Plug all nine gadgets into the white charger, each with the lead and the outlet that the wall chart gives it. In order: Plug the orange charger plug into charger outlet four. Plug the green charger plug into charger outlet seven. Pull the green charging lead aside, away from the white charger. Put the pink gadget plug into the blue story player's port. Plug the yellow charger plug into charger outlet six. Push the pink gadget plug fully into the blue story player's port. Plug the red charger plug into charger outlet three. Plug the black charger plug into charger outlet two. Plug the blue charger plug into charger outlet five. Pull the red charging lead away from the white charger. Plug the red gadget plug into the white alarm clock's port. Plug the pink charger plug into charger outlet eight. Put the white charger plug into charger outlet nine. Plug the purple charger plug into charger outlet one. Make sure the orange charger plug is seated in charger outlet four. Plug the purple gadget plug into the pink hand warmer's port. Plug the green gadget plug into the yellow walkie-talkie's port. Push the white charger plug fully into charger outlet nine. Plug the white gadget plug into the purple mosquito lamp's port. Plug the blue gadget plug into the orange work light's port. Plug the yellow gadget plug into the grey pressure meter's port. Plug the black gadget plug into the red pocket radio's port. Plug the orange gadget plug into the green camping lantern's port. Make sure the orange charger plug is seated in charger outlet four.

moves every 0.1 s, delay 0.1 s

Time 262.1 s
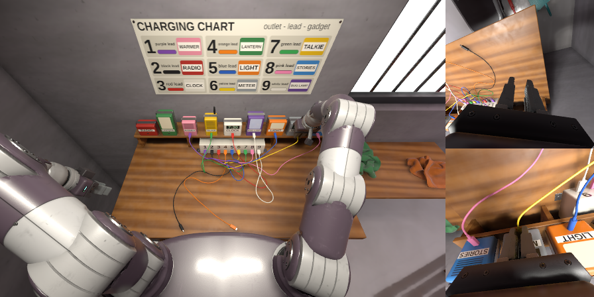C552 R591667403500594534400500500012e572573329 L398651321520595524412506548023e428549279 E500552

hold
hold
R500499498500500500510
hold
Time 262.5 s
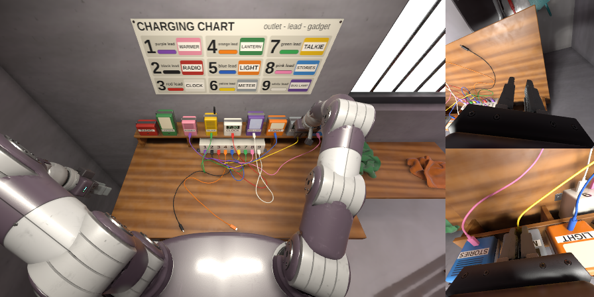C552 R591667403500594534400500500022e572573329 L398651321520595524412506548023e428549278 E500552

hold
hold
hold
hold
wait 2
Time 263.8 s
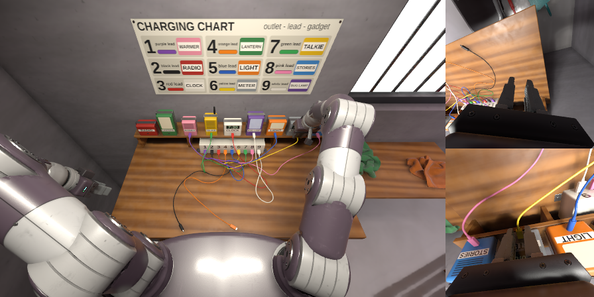C552 R591667402500594534400500500022e572573329 L398651321520595524412506548023e428549279 E500552

R500489492 L496505501501503505504
R501480486500498500500 L494508502501506509500
R502474478499496501503 L492511502502509513500
R505475468499494501500 L491512503503510514500
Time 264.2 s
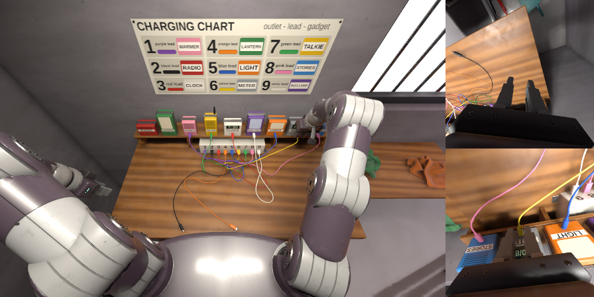C552 R591659396499594533400500497024e572565324 L395655322510596525417494556027e429550279 E500552

R507480459499492501500 L491512504503511515500
R509488451499490502500 L492511505502512515500e503503505
R510495447499489502500 L494509505501511515500e502501505
R510498444498489501500 L495508505501512515500
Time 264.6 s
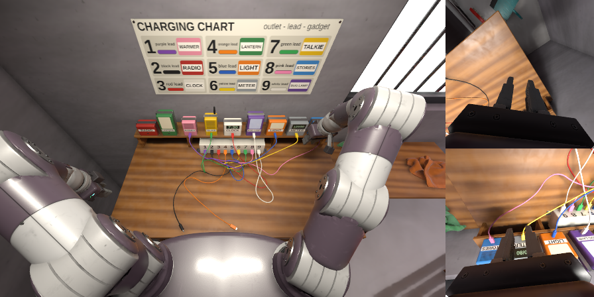C552 R595654377492594533401498483025e575554311 L392660325493596527432476569027e429552281 E500552

R510499444498490501500 L498508504500513513500
R509499444498490502500 L504508500498513511500
R509498444498490502500 L510510496495514508500
R510497444498489501500 L515510492492514506500
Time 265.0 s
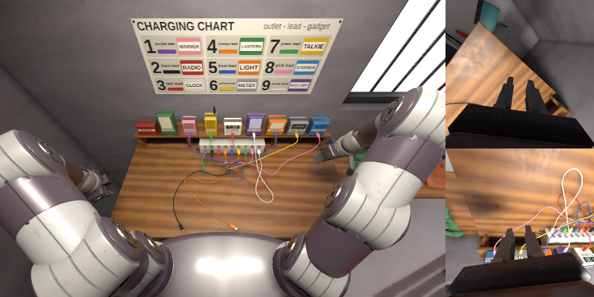C552 R599653352486594530405496468025e579547299 L393664326484595526452469582027e431553283 E500552

R510496444498489501500 L518511490491515504500
R509495446498490501500 L520512489490515502500
R508494451498491501500 L520511488490515502500
R506495462498493501500 L520510488491516502500
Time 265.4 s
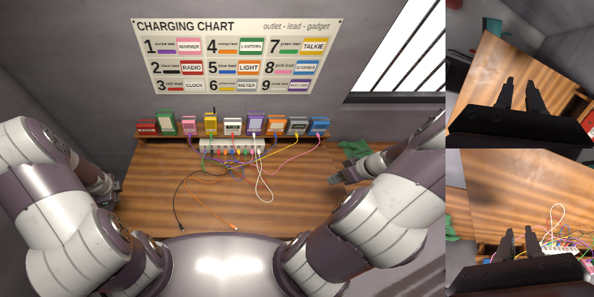C552 R604651330481595526411495454025e581543287 L401669321483597516474480595027e432552288 E500552

R504496475498495501500 L521510489491516502500
R502498488 L523509492492516500500
L525509494493517498500
L528510495494517496500
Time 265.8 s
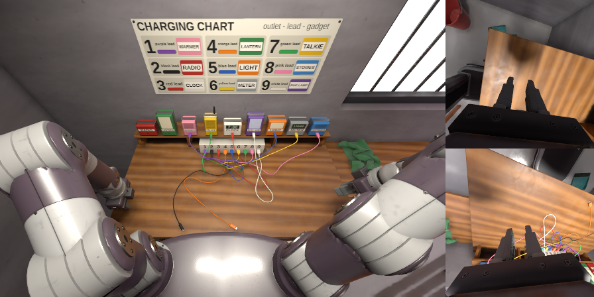C552 R605650323479595524413493450025e581542285 L411673318486599508500492600027e436554289 E500552

L531509495495517495500
L532509495495517494500
L532509494495517493500
L531508494496517493500e501500523
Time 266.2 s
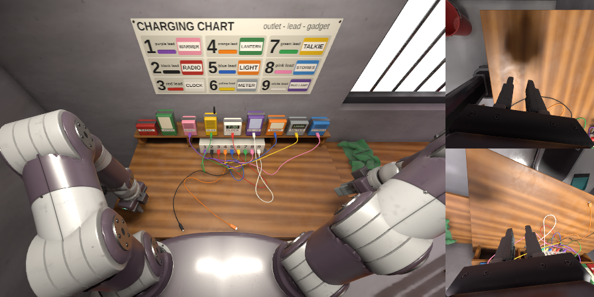C552 R605650323479595524413493450025e581542285 L425677316495600502525499597027e437554297 E500552

L531508493497517494500e506502518
L531508492496517494500e509505512
Re499501499 L530506491495517494500e513507503
Re500500499 L529505490496517493500e514507496
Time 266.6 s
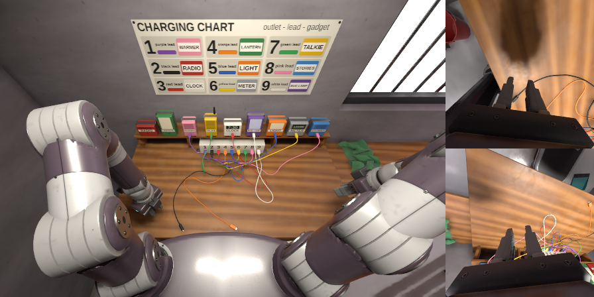C552 R605650323479595523413493450025e581542284 L439681312503600495550502587027e441556302 E500552

Re501499501 L528505489496517493500e513508495
Re501500502 L526508489495516492500e512512496
Re501500501 L524511488494516492500e510516497
Re500499500 L521513487494515492500e508518499
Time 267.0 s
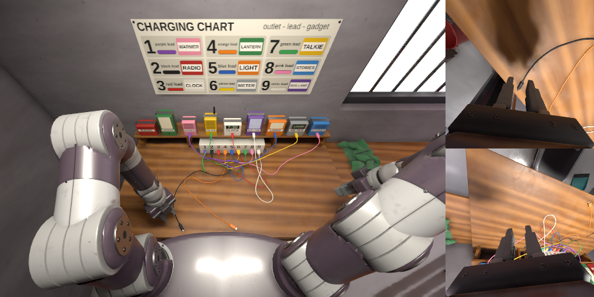C552 R605650323479595523413493450025e581542285 L451685308511598486570502571027e447561302 E500552

Re501500500 L519512487494513492500e506518502
Re501500500 L514509490495510493500e504514500
L508506494497506496500e503509498
Re499500499 L503502497499502498500e501505496
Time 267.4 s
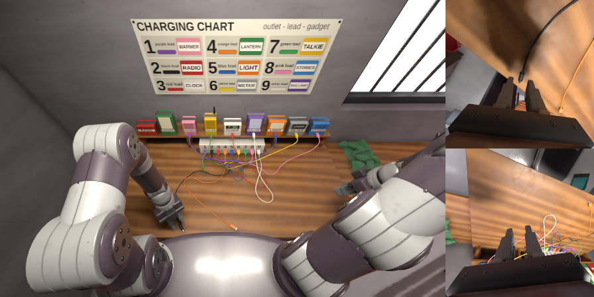C552 R605650323479595523413493450025e581542285 L457689303517596476581501559027e449567302 E500552

L501500498
L500500499500500499500
hold
hold
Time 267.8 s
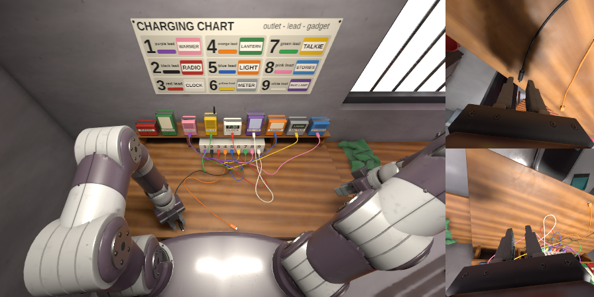C552 R605650323479595523413493450025e581542285 L458690303518595475581500559027e449568302 E500552

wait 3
L498500500
hold
R499499499
hold
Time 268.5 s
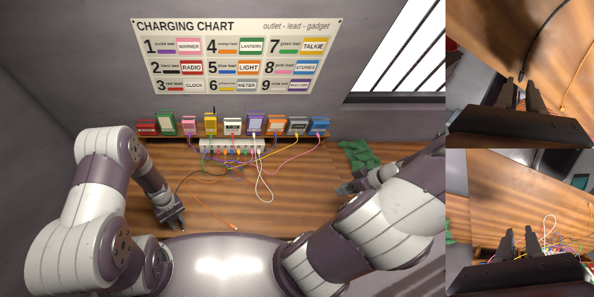C552 R605650323479595523413493450025e581542285 L457690303518595475581500559027e449568302 E500552

hold
L500504499
L500510500500500500496
L500515500
L500517500501500500500
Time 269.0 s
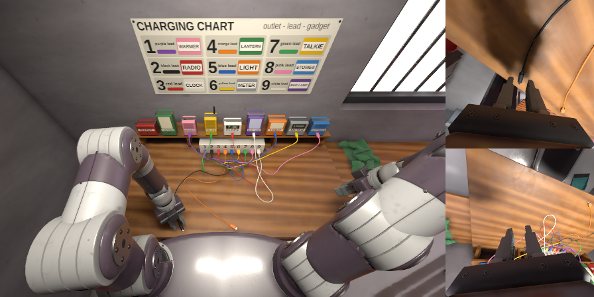C552 R605650323479595524413493450025e581542285 L458693303518595475581500559023e449572303 E500552

L500513500
L499506499
L499502499
hold
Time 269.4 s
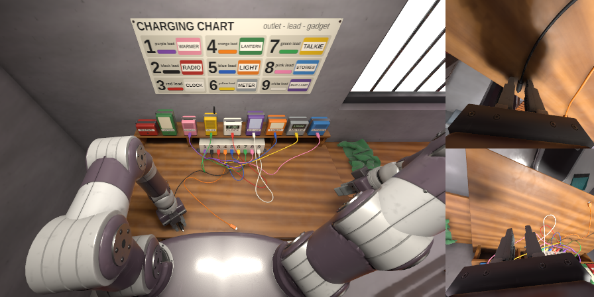C552 R605650323479595523413493450025e581542285 L458698303518595476581500559023e449576302 E500552

hold
L499500500500500500476
hold
hold
hold
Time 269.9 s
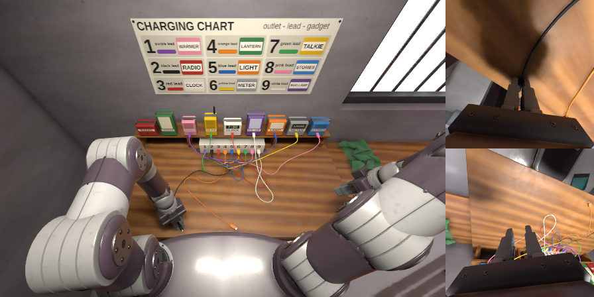C552 R605650323479595523413493450025e581542285 L458698304517595476581500559010e449576302 E500552

hold
hold
L500496499
L500491499500499500500
L499483501500496500500
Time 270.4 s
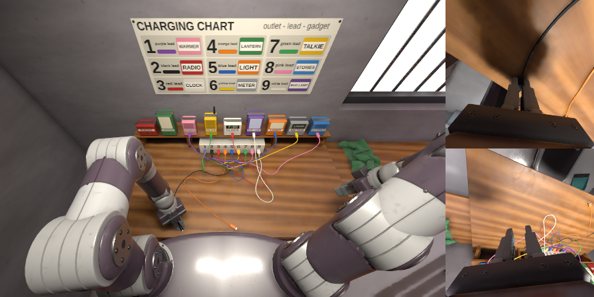C552 R605650323479595523413493450025e581542285 L458697303518595476581500559010e449574301 E500552

L499477501500493500500
L498474502500489499500
L497475504499485499500
Re500499500 L495476507499482500500e494480493
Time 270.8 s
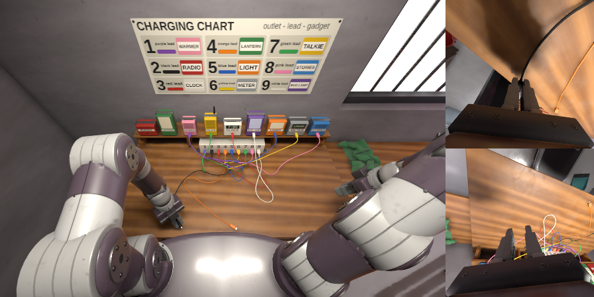C552 R605650323479595523413493450025e581542285 L457687305521596479572499569010e448565295 E500552

L494479510499482500500e493482498
Re500500500 L491486514499482500500e491488504
L488492519500481500500e490495506
L487496521500482500500
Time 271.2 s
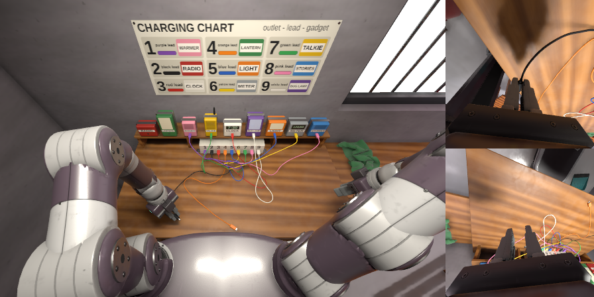C552 R605651323479595524413493450025e581542285 L454679310526595485550500587010e444560296 E500552

L486497523500482500500
L486498523501482500500
L486498523501482500500
L486497523500481500500
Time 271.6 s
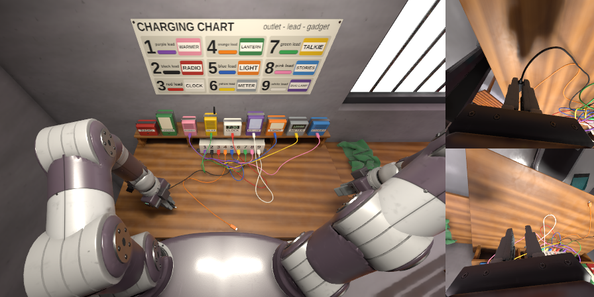C552 R605651323479595524413493450025e582542285 L448678320529595493524500597010e440561298 E500552

L486497523500481500500
L486498523501482500500
L486498523501482500500
L486497523500481500500
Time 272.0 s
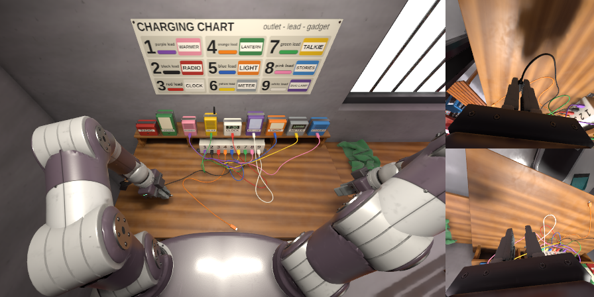C552 R605651323479595524413493450025e582542285 L442677331530595501496500600010e437562301 E500552

L486497523500482500500
L486498523501482500500
L486498523501482501500
L486497523501482501500
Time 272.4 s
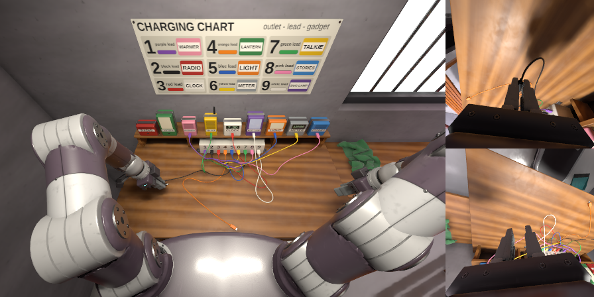C552 R605651323479595523413493450025e582542285 L436677341529595510467500595010e434563303 E500552

L486497523501482500500
L487497522500482500500
L487497522500482500500
L486497523501482500500
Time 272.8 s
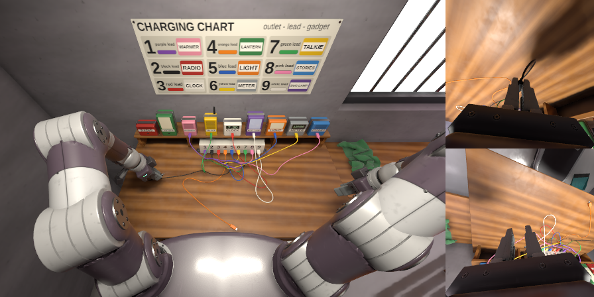C552 R605650323479595523413493450025e582542285 L430676352525595517442501582010e432564307 E500552

L486497523501482500500
L487496522501482500500
L487494522501482500500
L487493522501482500500
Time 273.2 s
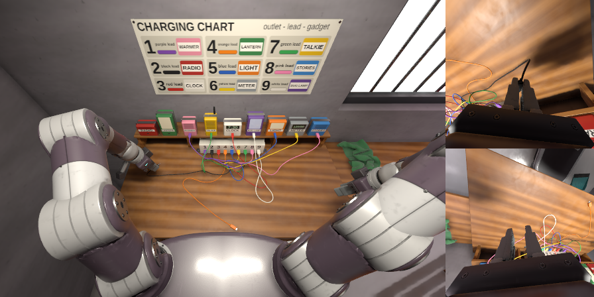C552 R605651323479595523413493450025e582542285 L424674362519595523422500562010e431566310 E500552

L487492522500482500500
L487492522500482500500
L487492522501482500500
L487492522501482500500
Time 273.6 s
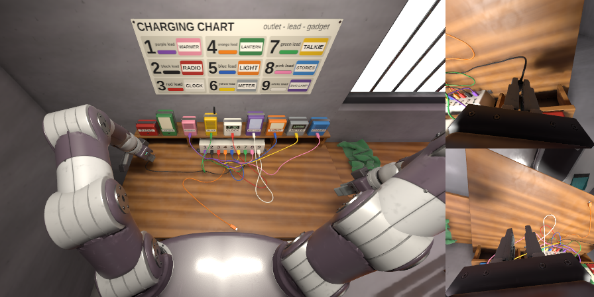C552 R605651323479595523413493450025e582542285 L418671373512595527407500538010e430566314 E500552

L487492522501482500500
L488492522501482500500
L489493522501483500500
L491495522500487500500
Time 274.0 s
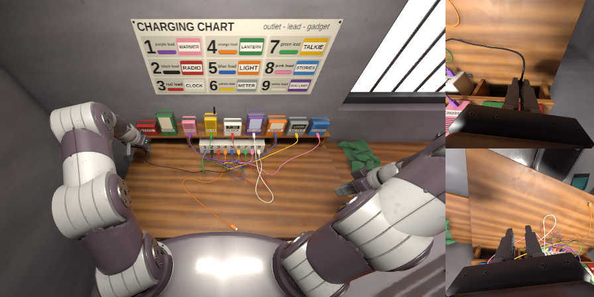C552 R605650323479595523413493450025e582542284 L412668383504595530401500511010e430568318 E500552

L493496521500491500500
L497498516
L499499510501499501500
L500499504
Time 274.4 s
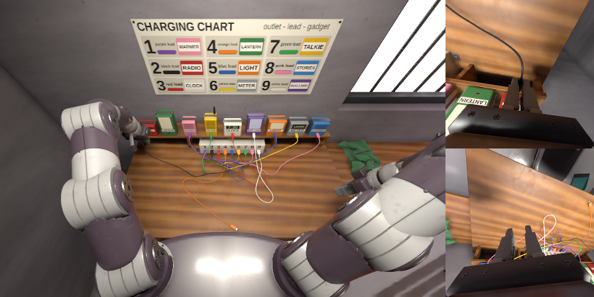C552 R605651323479595523413493450025e582542284 L410667391500595530400500500010e430572322 E500552

hold
hold
hold
hold
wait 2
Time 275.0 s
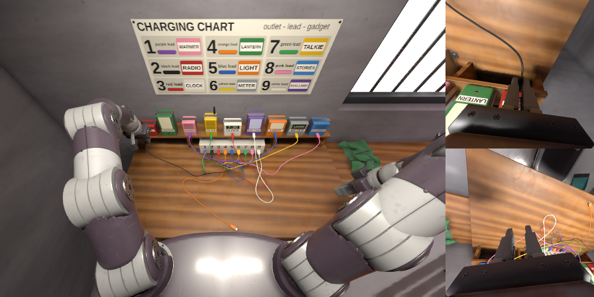C552 R605651323479595523413493450025e582542284 L410667392499595530400500499010e430572322 E500552

hold
L498500502
L496500505
L495500508500500499500
L494501509
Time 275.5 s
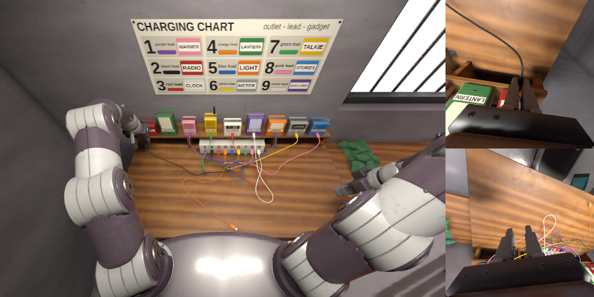C552 R605651323479595523413493450025e582542284 L409668394500595530400500499010e429574324 E500552

L496500509500499500500
L498499508
L500499507
L500499507
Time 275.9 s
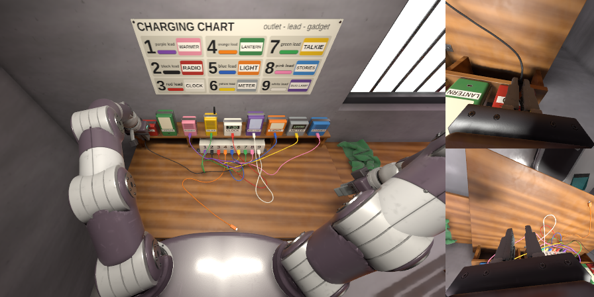C552 R605650323479595523413493450025e582542284 L408668398500596529400500498010e429578326 E500552

L500498508
L500498509
L500498509
L499498510
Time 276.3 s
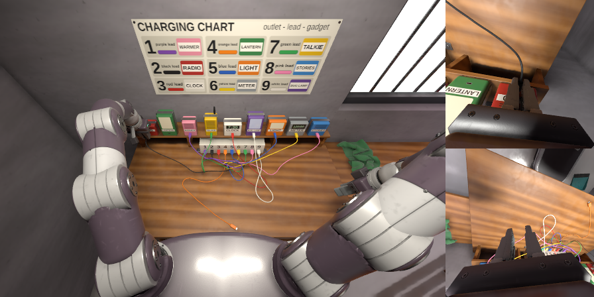C552 R605650324479595524413493450025e582542286 L408668400500596528400500498010e429580329 E500552

hold
hold
hold
L499499502501500500500
L499499498
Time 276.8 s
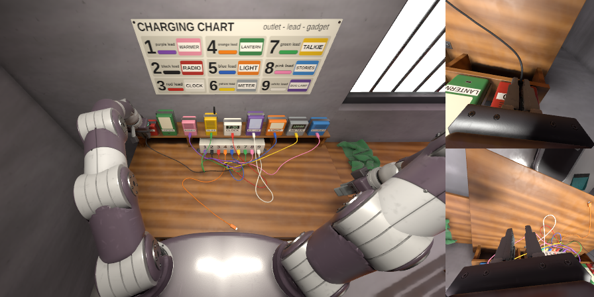C552 R605650323479595524413493450025e582542285 L407668401500596528400501499010e429580329 E500552

L500499497500500500500
hold
L500499498
hold
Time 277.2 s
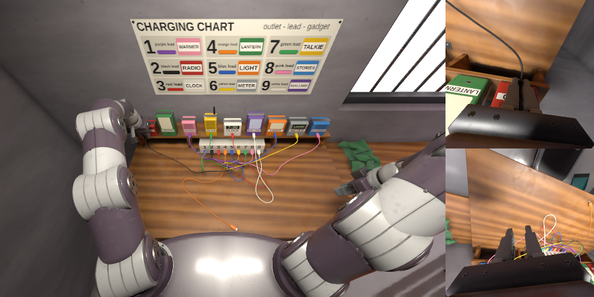C552 R605651323479595523413493450025e582542284 L407668400500596528400500499010e429579327 E500552

L500499498500500500510
hold
hold
hold
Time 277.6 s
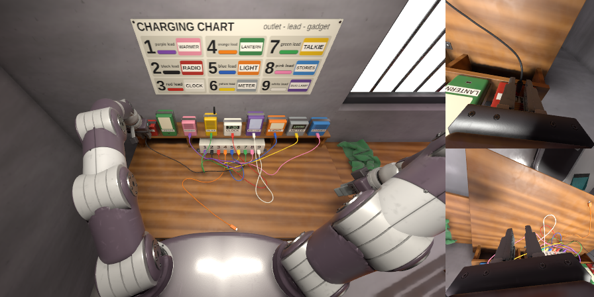C552 R605650323479595523413493450025e582542284 L407668400500596528400500499020e429579327 E500552

hold
L500495496
L500491492500501500505
L503486484501502501500
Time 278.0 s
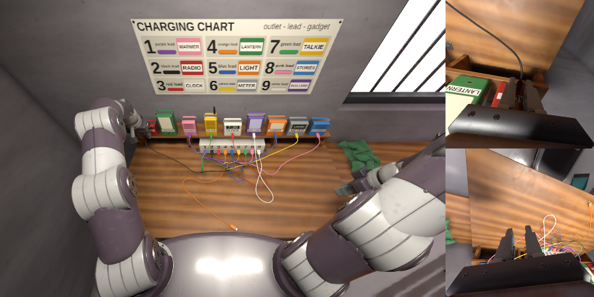C552 R605651323479595523413493450025e582542284 L408666398500596528400500499024e429577326 E500552

L508484476502505502505
L514487470504509504500
L519490467506512506500
L521492469507514508500
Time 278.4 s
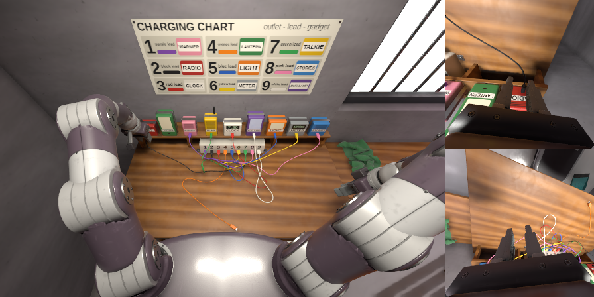C552 R605650323479595523413493450025e582542284 L414661387498594534401494512029e434564316 E500552

L520492473508514508500
L519492475508514508500
L519493476506513509500
L521497474502514509500
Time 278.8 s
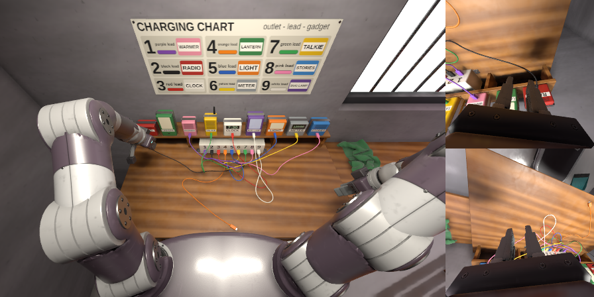C552 R605651323479595523413493450025e582542285 L423658376494588546407478530029e440557304 E500552

L522501471498514508500
L523504470494514508500
L523506470492514508500
Re500501500 L519505476493512507500e506479517
